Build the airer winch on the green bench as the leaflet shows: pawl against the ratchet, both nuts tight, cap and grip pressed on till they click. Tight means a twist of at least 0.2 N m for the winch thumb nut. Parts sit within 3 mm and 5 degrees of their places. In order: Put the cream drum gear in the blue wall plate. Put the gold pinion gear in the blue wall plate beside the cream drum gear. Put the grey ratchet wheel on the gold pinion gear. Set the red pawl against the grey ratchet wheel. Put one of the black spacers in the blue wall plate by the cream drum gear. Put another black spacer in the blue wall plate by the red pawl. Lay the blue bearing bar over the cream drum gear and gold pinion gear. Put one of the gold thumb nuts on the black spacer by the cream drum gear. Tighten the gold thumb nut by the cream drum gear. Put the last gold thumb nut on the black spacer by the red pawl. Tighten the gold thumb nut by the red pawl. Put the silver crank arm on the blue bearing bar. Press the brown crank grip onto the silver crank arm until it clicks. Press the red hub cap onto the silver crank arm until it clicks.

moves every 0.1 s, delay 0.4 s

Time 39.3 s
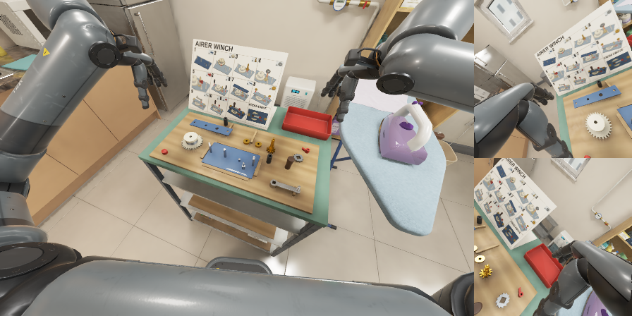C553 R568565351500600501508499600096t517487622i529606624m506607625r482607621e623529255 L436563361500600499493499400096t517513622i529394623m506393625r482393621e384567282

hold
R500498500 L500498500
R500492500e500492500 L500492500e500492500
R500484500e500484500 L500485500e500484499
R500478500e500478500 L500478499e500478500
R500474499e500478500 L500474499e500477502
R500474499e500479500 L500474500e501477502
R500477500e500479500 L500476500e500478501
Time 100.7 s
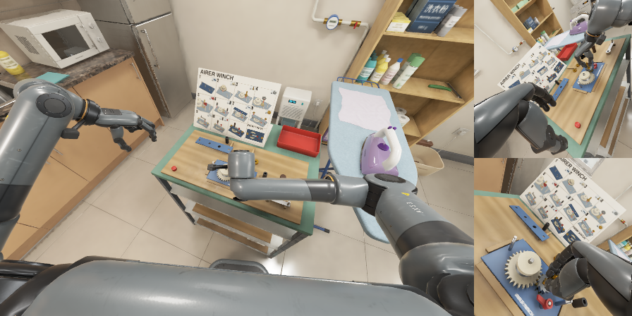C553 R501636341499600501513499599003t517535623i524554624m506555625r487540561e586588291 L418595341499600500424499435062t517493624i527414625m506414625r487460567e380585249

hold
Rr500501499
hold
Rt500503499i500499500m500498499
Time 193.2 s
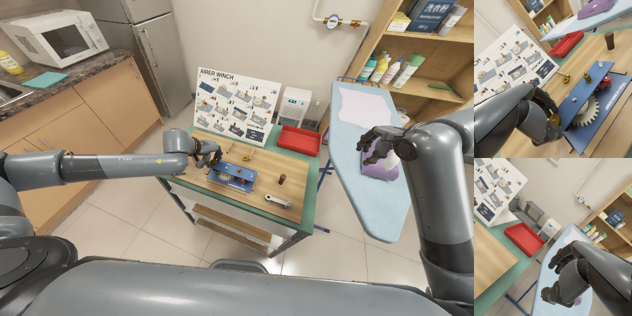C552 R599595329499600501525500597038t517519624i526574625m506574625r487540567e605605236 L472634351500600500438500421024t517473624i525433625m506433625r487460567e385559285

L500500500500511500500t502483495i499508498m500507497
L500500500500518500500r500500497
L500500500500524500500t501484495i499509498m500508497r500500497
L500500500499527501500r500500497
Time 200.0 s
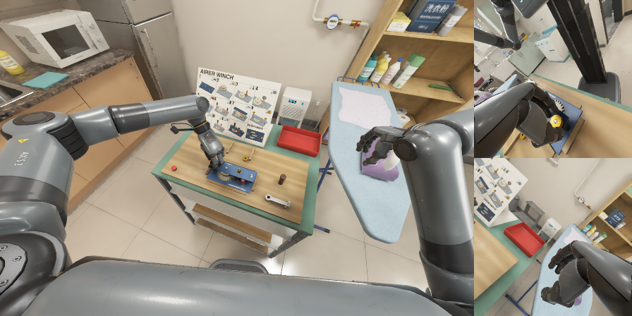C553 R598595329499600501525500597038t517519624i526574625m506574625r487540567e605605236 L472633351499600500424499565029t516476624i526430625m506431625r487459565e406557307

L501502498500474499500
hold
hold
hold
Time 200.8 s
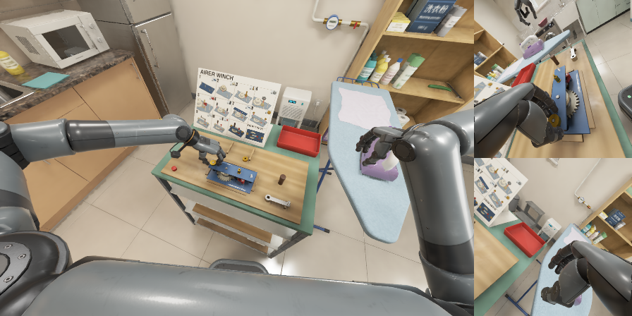C552 R598596329499600501525500597038t517519624i526574625m506574625r487540567e605605236 L472635351500600500401500488029t516476624i526431625m506430625r487460567e390551294

Lt501492498i500503499m500503499
L499500500500500500500t502478493i499509497m500509496r500500498
Lt503467487i499515495m500514493r500500497
Li499514495
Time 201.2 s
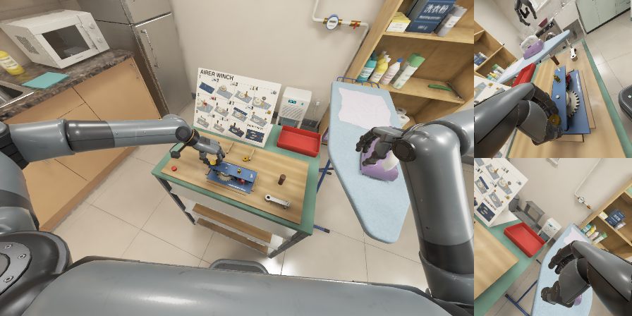C552 R598596329499600501525500597038t517519624i526574625m506574625r487540567e605605236 L472635351500600501401500488022t516473624i525434625m506434625r487460567e390551294

Lt503471488i499514495m500515493r500500497
L501500501500503500500t503472489r500500497
L501500501500521501500t503474490i499513496m500514494e508513508
L501500501500538501500t502476491i499511496m500513495r500500497
L502500500499531499500t500477492i499511497m500512495
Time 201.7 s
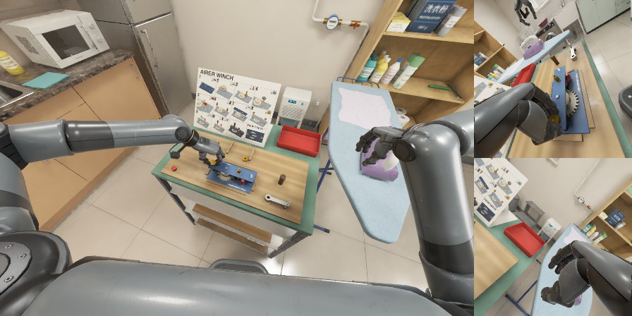C552 R598596329499600501525500597038t517519624i526574625m506574625r487540567e605605236 L472635350500600501401500488017t517469623i525437624m506435625r487460564e390551294

Lt498478492i499510497m500511496r500499497
L502500498500503500500m500509497
Lt497479493m500508497r500499498
L502500498500503500500t496480493i499510497r500499499
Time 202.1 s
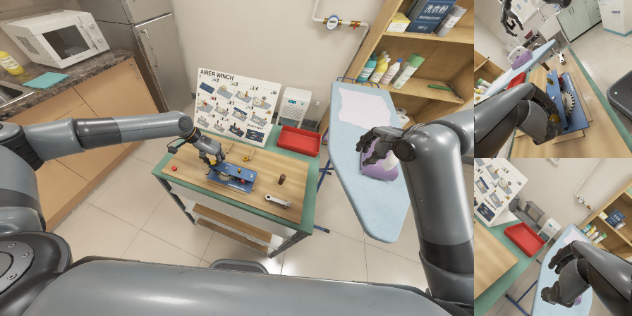C552 R598595329499600501525499597038t517519624i526574625m506574625r487540567e605605236 L472635351499600501401499516017t520470623i525437624m506436624r487460561e393555297

R501500500 L501501499500518501500t496481493r500499499
L501501498500534501500t496481494i499509497m500507497r500499499
L501501498499529500500i499510497r500499499
Lt496479493i499510497m500508496
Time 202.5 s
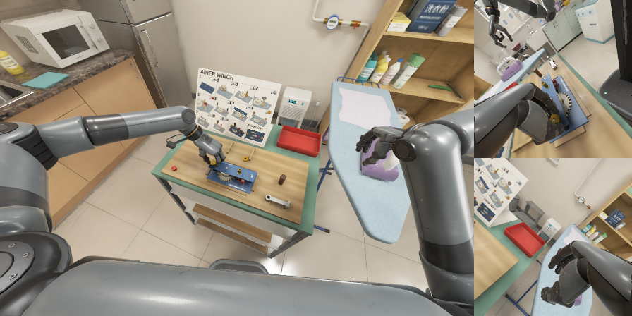C552 R599595329499600501525500597038t517519624i526574625m506574625r487540567e605605236 L472635351500600501404500527017t520470623i525436624m506437624r487459558e395557298

L502500499
Lt496478493m500510496
L502500499500503500500t496477492m500511496
L502500500500519501500i499509497e515501510
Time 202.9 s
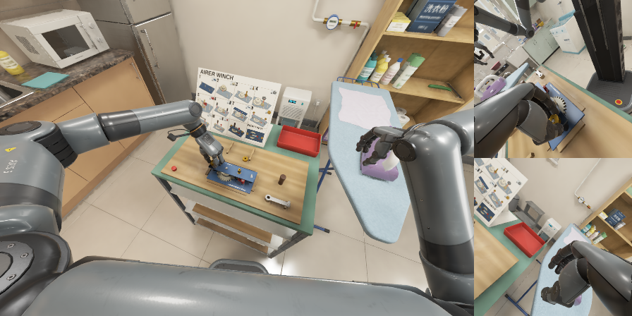C553 R599595329499600501525500597038t517519624i526574625m506574625r487540567e605605236 L472635350500600501418500557017t519470623i525437624m506436624r486458556e401560303

L503500500500535501500
L503500500500528500500t496478492
L503500500500513500500
Lt496478492i500508497
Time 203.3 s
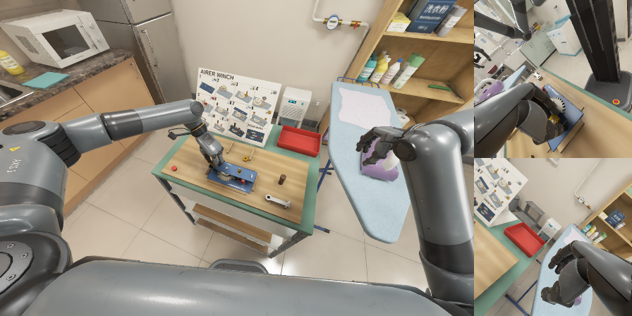C552 R599595329500600501525500597038t517519624i526574625m506574625r487540567e605605236 L472635351500600501419500558017t519470623i525438624m506436624r486457556e402560304

L502500498
L502500498500503500500t497479493i500509498m500510496
L503500498500518500500e514500508
L503500498500534500500t497478492
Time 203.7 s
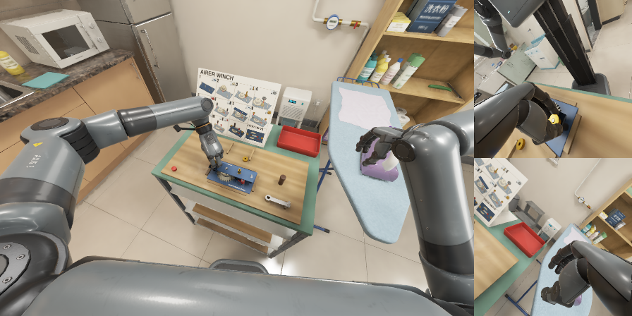C553 R599596329499600501525500597038t517519624i526574625m506574625r487540567e605605235 L472635351500600501443499582017t517470624i525437624m506436624r486457556e409562308

L504500499500528501500
L505500499500513501500t496479493i500505498
L505500498500504500500t495481493m500509496
Lt494481493
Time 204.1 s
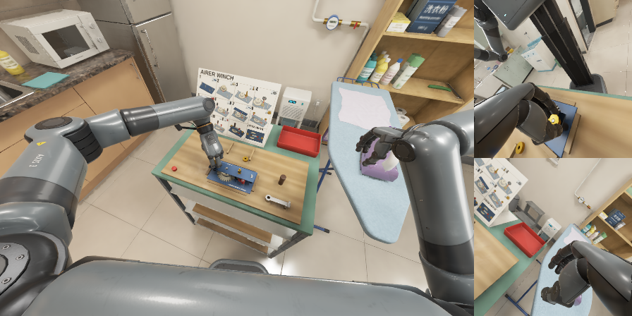C553 R599596329500600501525500597038t517519624i526574625m506574625r487540567e605605236 L472635351500600501452499588018t517471624i525438624m506436624r486457556e411562309

Lt495485495i500504499m500507497
Lt498494499i500502500m500503499
Lt500501500i500499500m500499500
Li500499500
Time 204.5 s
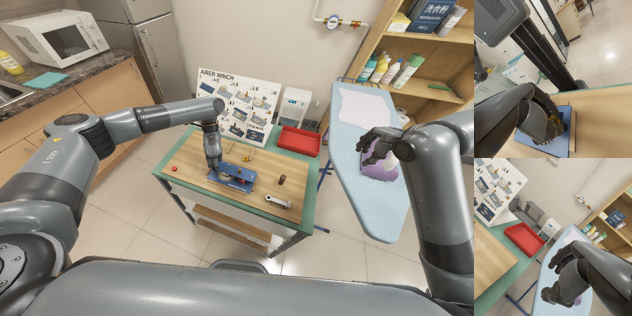C553 R599596329500600501525500597038t517519624i526574625m506574625r487540567e605605236 L472635351500600501475499597017t519470623i525438624m506436624r486457556e416562312

Lt499501500i500498500m500498500
Lt498501499i500497500m500497500
Lt498503499i501494500m500494500r500500501
Lt497507499i501489500m500492500r500501505
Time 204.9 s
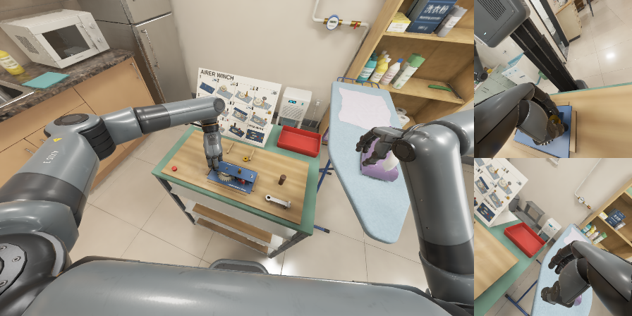C553 R599596329500600501525500597038t517519624i526574625m506574625r487540567e605605236 L472635351500600501475499597019t520472624i525438624m506436624r486457556e416562312

Lt497507499i501492500
Lt498505500r500501505
R499500500 L499500500t499501500r500501505
L499495500t500499501r500501505
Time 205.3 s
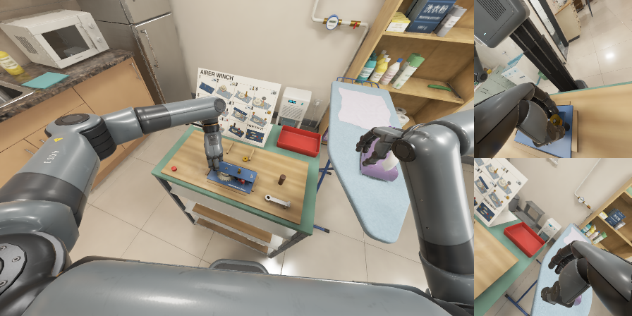C553 R599596329499600501525500597038t517519624i526574625m506574625r487540567e605605236 L473635350500600501476499597026t520476624i525434624m506432624r486457556e416562312

L500490500500498500500
L505488503500485500500e493493498
L512489506500469499500e488493496
L516492508500458499500i500500501e483494493
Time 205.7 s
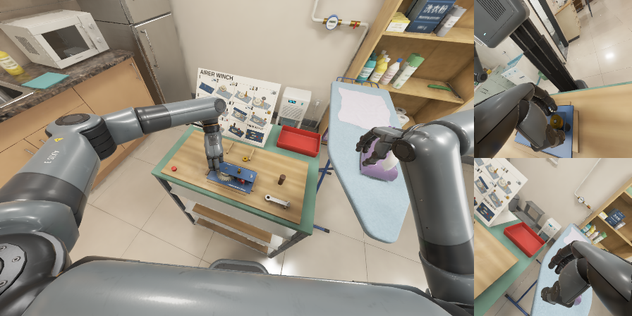C552 R599596329499600501525500597038t517519624i526574625m506574625r487540567e605605236 L473635350500600501476499597039t517482623i526426624m506426624r487459562e416562312

R500499500 L518495509500454499500
L519497509500453499500r500500501
L520499509500453499500
L520499509500453499500e483490490
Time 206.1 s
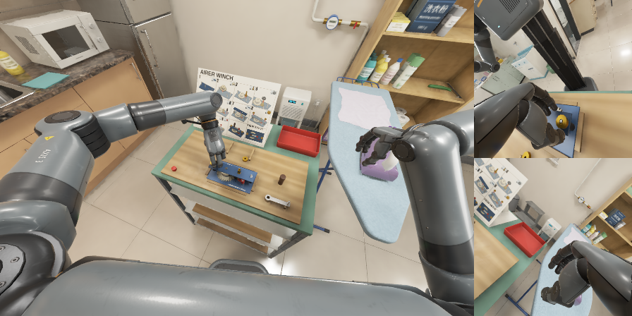C552 R598596329499600501525500597038t517519624i526574625m506574625r487540567e605605236 L474631351500600501461499592038t517481624i526426624m506426624r487459566e413559311

L520499508501454498500e486485492
L519499507501458498500
L517500505501463498500
L516500505501466499500e496501497
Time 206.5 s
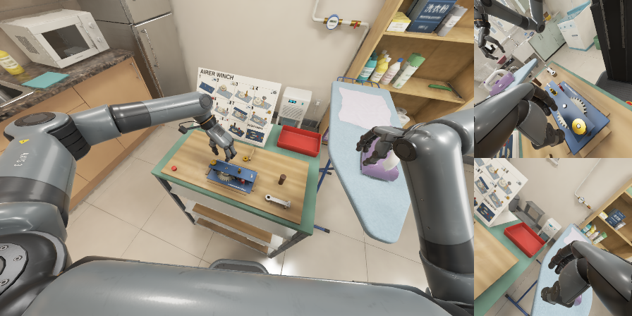C553 R599595329499600501525500597038t517519624i526574625m506574625r487540567e605605236 L483629356499600501408499540038t517481624i526426625m506426624r487459567e405558307

L518501505500466499500e496526494
L519502505500465498500e501549492
L518503507501461499500e509550494
L519505507501457499500e520543500
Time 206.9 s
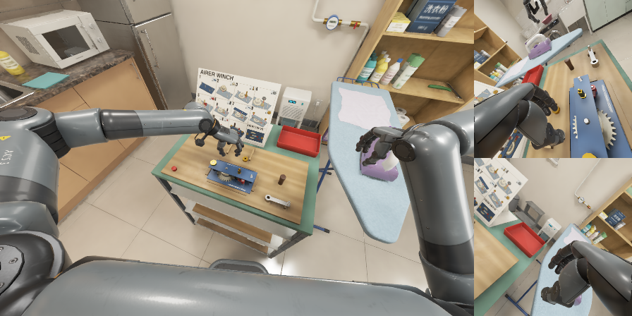C552 R599596329499600501525500597038t517519624i526574625m506574625r487540567e605605236 L491629360499600500402499478038t517481624i526426625m506426624r487459567e401552305

L520509507501454499500e530539505
L519514507501452500500e539537507
L515517506501453500500e544533506
L511519504501454500500e545528503
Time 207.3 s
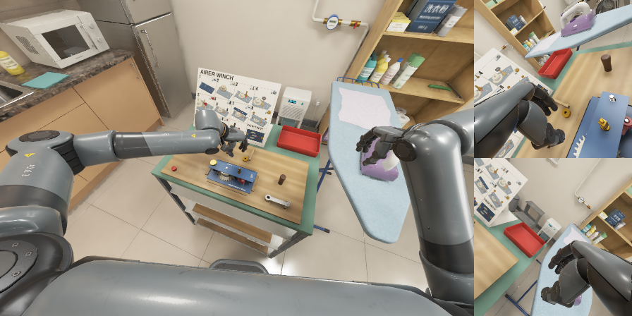C553 R599595329499600501525500597038t517519624i526574625m506574625r487540567e605605236 L497630362500600499422499437038t517481624i526426625m506426624r487459567e403567302

L506516501501465501500
L502508499501483501500
hold
hold
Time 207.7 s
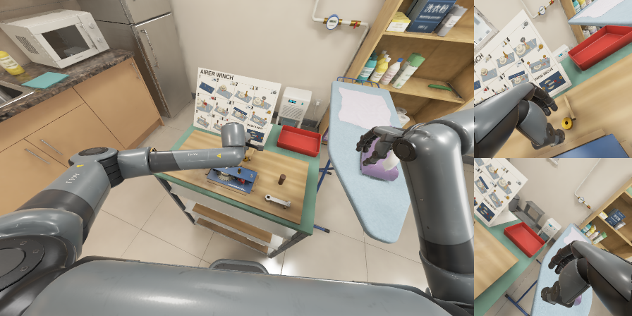C553 R598595329499600501525500597038t517519624i526574625m506574625r487540567e605605236 L505635365501600499487500401038t517481624i526426625m506426624r487459567e418582305

hold
hold
hold
L501500501
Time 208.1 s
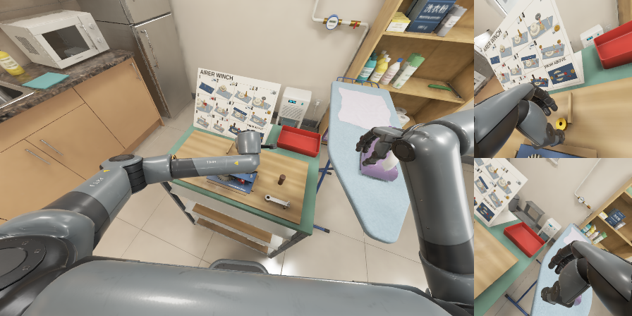C552 R598596329499600501525500597038t517519624i526574625m506574625r487540567e604605236 L506640365500600500519500402038t517481624i526426625m506426624r487459567e427588305

hold
hold
hold
L500506500
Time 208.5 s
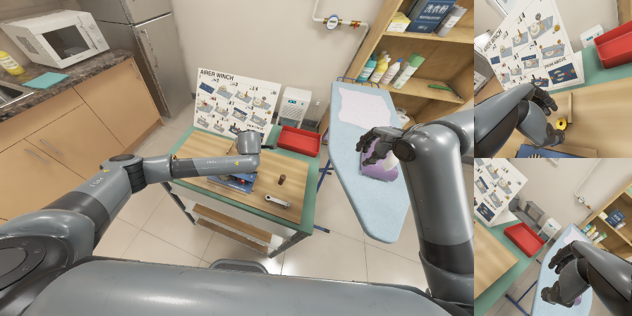C553 R599596329499600501525500597038t517519624i526574625m506574625r487540567e605605236 L506640365500600501519501402038t517481624i526426625m506426624r487459567e427588305

L501512499500500501500
L501514499
L500512500
L500509500
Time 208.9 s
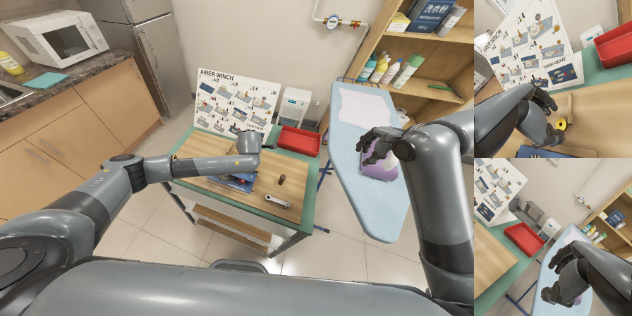C553 R599596329499600501525500597038t517519624i526574625m506574625r487540567e605605236 L507640366500600501519501402038t517481624i526426625m506426624r487459567e428588305

L500507499
L499505499
L499503500
hold
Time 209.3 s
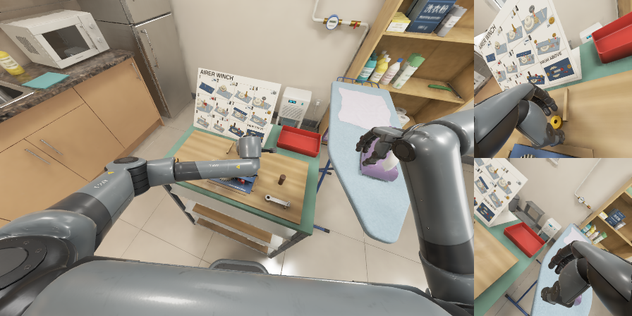C553 R598596329499600501525500597038t517519624i526574625m506574625r487540567e605605236 L507646366499600500519501402038t517481624i526426625m506426624r487459567e429590304

hold
L500502500t500497500i500504500m500502501
Lt500494500i499506500m500504501
Li499506500m500505500
Lt500494500i499507500m500506500
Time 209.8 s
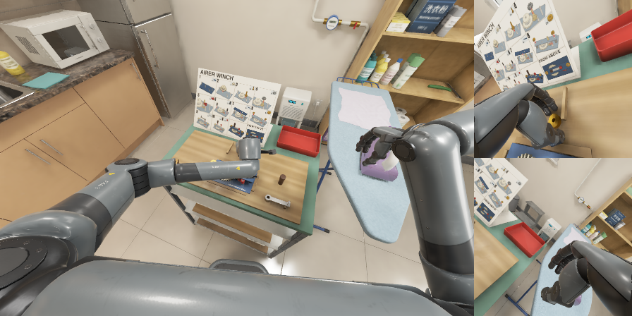C552 R599596329499600501525499597038t517519624i526574625m506574625r487540567e605605236 L507647366499600501519501402038t517481624i526426625m506426624r487459567e429590304

Lt500494500i499507500m500506500
Lt500493500i499507500m500506500
Lt500493499i499507499m500506499
Lt501492499i499507499m500506499
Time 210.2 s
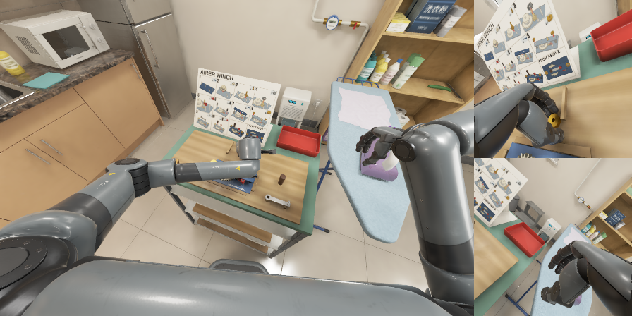C552 R599596329499600501525499597038t517519624i526574625m506574625r487540567e605605236 L507647366499600500519500402031t517478624i525432625m506430625r487459567e429590304

Lt501494498i500503499m500501499
Lt501488497i500505498m500503498r500500498
Lt502482495i499507497m500505497r500500497
Lt502480495i499508497m500507497
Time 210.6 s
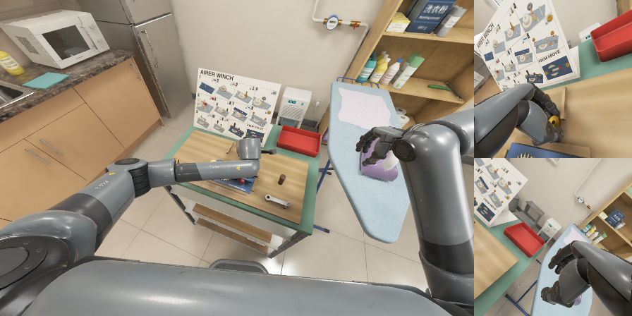C552 R599596329499600501525499597038t517519624i526574625m506574625r487540567e605605236 L507647366500600500518500402021t516476624i525440625m506437625r487459567e429590304

Lr500500497
Lr500500497
Lt502482496r500500497
Lr500500497
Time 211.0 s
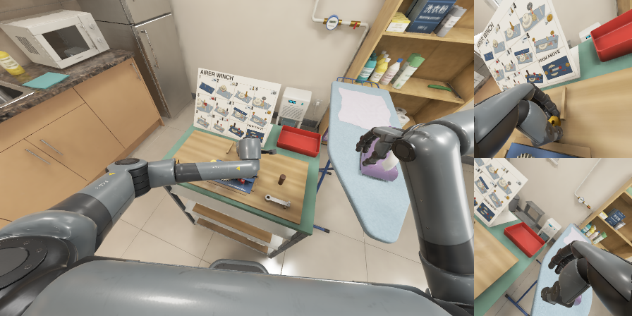C552 R599596329499600501525500597038t517519624i526574625m506574625r487540567e605605236 L507647365499600500519500402019t516474624i525441625m506437624r487459565e429590304

hold
Lr500499497
L499498501
L499492501
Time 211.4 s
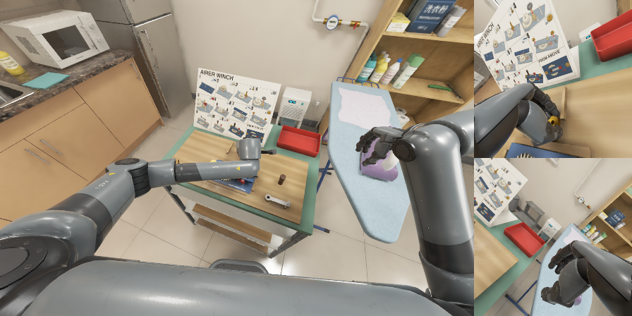C552 R599596329499600501525499597038t517519624i526574625m506574625r487540567e605605236 L507647365499600500519500402018t516473624i525441624m506437624r487459562e429590304

L499482500t502485496i499507498m500507498r500499498e496492505
L500475499500501500500t501489497i500505499m500507498
L501468495500502500500
L502463489500502500500
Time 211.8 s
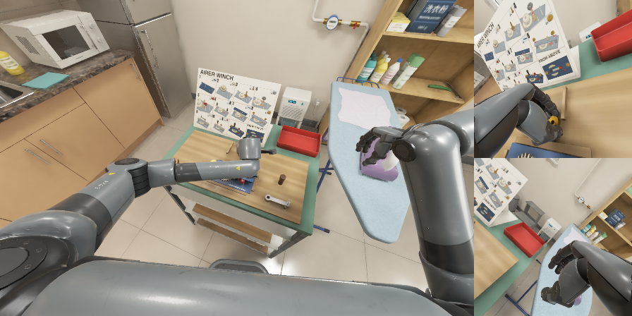C552 R599596329499600501525500597038t517519624i526574625m506574625r487540567e605605236 L507647365499600500519500402017t516473624i525441624m506437624r487458558e429590304

L505465478500502500500t501488497
L507472467500503500500t501486496i500506498m500508497e496495501
L509483459500503500500t502484496m500509497e498500499
L509495455500503500500t502484495i499507497m500509496e501506496
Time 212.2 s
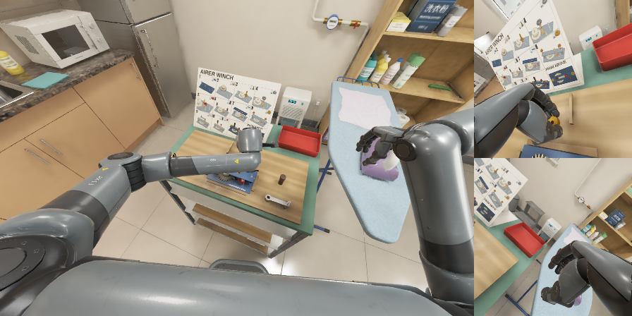C553 R599595329499600501525500597038t517519624i526574625m506574625r487540567e605605236 L507635364500600501517501401017t516472624i525442625m506436625r486458556e427587306

L509504459e503510495
L507509468499502500500
L505512479t501486496i500505498m500508497
L502514488t501489498i500504499m500507498
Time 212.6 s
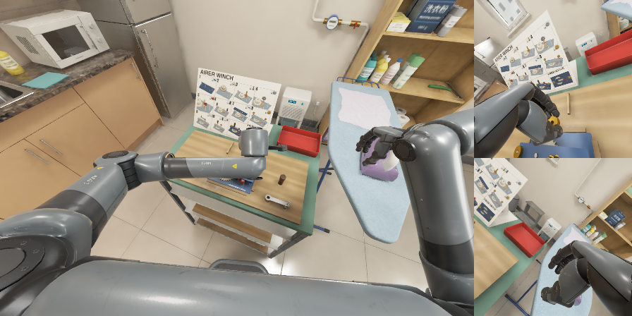C552 R599595329499600501525500597038t517519624i526574625m506574625r487540567e605605236 L511625349500600501513501401017t516472624i525442625m506436625r486458556e425585306

L501509494
L500503498500501500500
L500500500t501488497m500507497
hold
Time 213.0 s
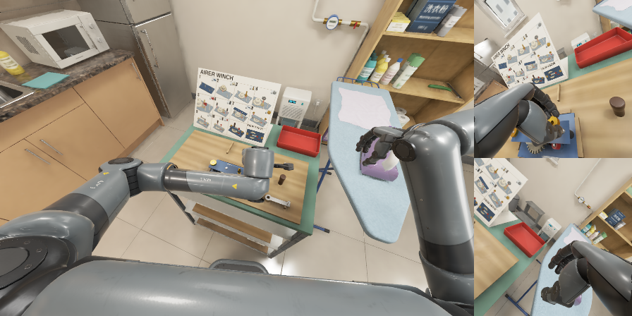C552 R598596329499600501525500597038t517519624i526574625m506574625r487540567e605605236 L513628338500600501511501401016t516472623i524442624m506437624r486458556e426589304

hold
L500502500499500501500
L499505501
L499506501
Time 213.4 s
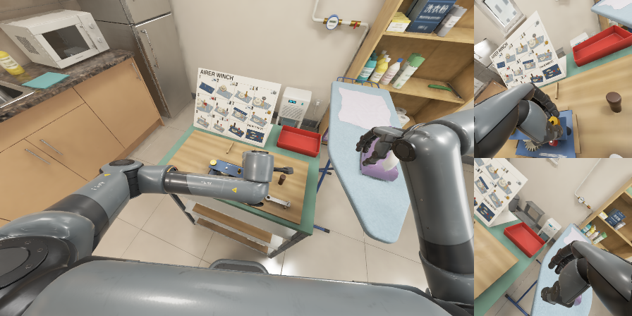C552 R599595329499600501525500597038t517519624i526574625m506574625r487540567e605605236 L513630337500600501510501400017t516473624i525442625m506436625r486458556e426590303

L499506500
L500505500
L500504500
hold
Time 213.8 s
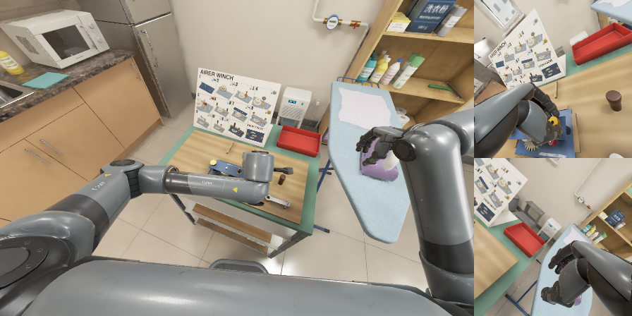C552 R599595329499600501525500597038t517519624i526574625m506574625r487540567e605605236 L513632337499600500510500400017t516473624i525442625m506436625r486458556e426591303

hold
hold
hold
hold
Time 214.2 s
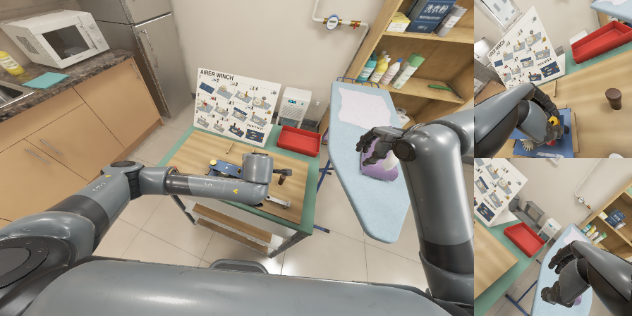C552 R599595329499600501525500597038t517519624i526574625m506574625r487540567e605605236 L513634337499600500510500400017t516473624i525442625m506436625r486458556e426591303

L499500500
hold
hold
L499502500
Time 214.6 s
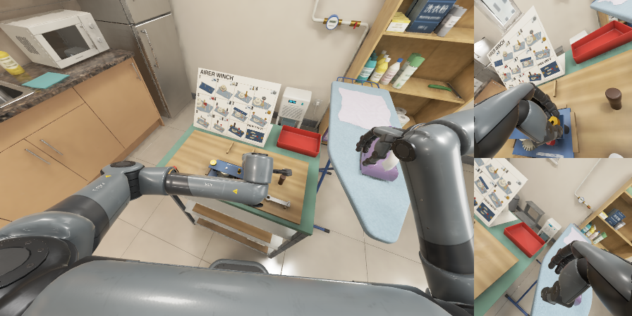C552 R599595329499600501525500597038t517519624i526574625m506574625r487540567e605605236 L513634337499600500510500400017t516473624i525442625m506436625r486458556e426591302

L499503500
L499503500
L499503500t500487497m500508497
Lt500485496i500506498
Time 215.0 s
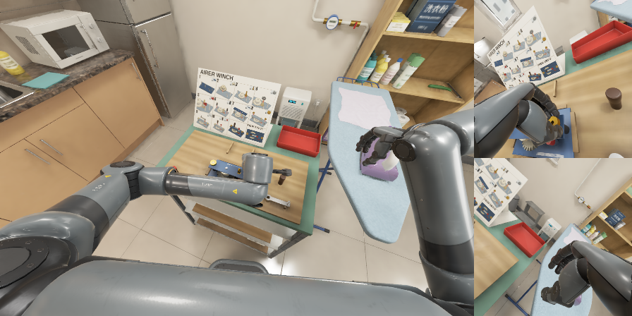C552 R598596329499600501525500597038t517519624i526574625m506574625r487540567e605605236 L513634337499600500510500400017t517473624i525442625m506437625r486458556e426591302

Lt500483495m500509496
hold
hold
L499501499500523501500t500486496m500507497e480486503
L500501498499545501500t499487497i500505499
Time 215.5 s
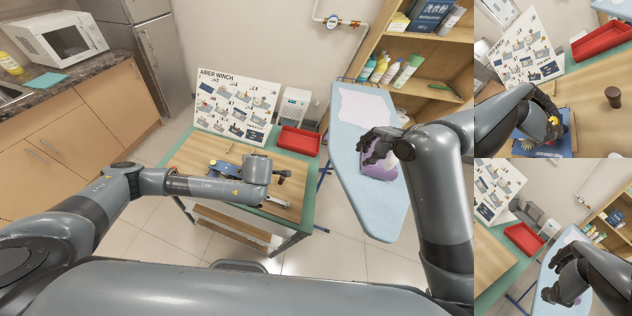C552 R598596329499600501525500597038t517519624i526574625m506574625r487540567e605605236 L513635337499600500510500400017t517473624i525442625m506437624r486458556e425592302

L499501497499554500500t500488497i500504499e457467500
L498502497499556499500
L497502497499556500500t500488497m500506498
L497503497499555500500t500489497
L496503498499548499500m500507498
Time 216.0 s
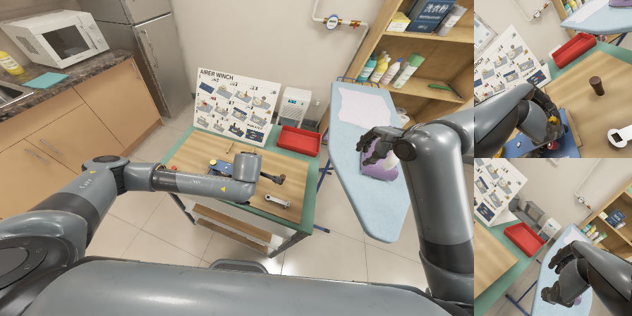C552 R598595329499600501525500597038t517519624i526574625m506574625r487540567e605605236 L513635336498600500468499405017t516473624i524442625m506437624r486458556e418586303

L496502499499541499500t500489497
L496503500499538500500t501488497m500508497
L496503501499537501500t501487497i500505498m500509497
L496503502499537501500e518496510
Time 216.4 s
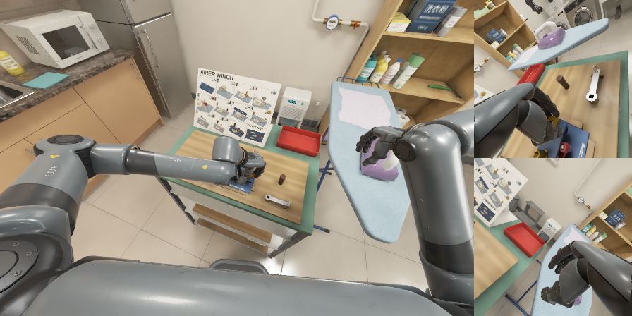C552 R599595329499600501525499597038t517519624i526574625m506574625r487540567e605605236 L513635335497600500409498458017t516472623i524442625m506436624r486458556e407570305

L496503502499538501500e517517506
L496503502498545500500t500486496i500506498m500509497e526523508
L496503502498552501500t500485496i500507498m500510497
L496503503499555501500
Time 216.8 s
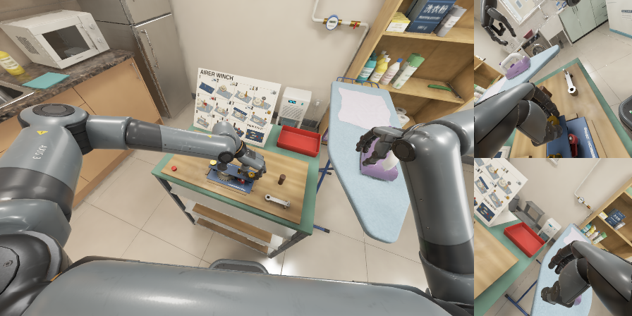C552 R598595329499600501525499597038t517519624i526574625m506574625r487540567e605605236 L512635335498600501401498513017t516472623i525442625m506436624r486458556e411555311

L497503502499550501500t501486496
L498503502499530501500
L499503501499511501500
Li500505498m500508497
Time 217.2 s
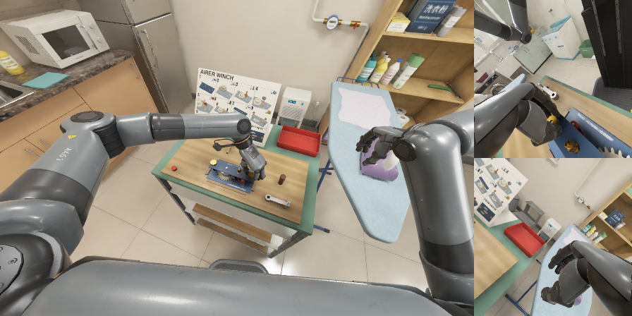C552 R599595329500600501525499597038t517519624i526574625m506574625r487540567e605605236 L511635335499600501432499573016t516471623i525442624m506436624r486458556e422562314

hold
Lt501490498i500503499m500506498
L501501501500500500500t500497500i500501500m500502500
L503499502500499499500t500501500i500499500m500499500
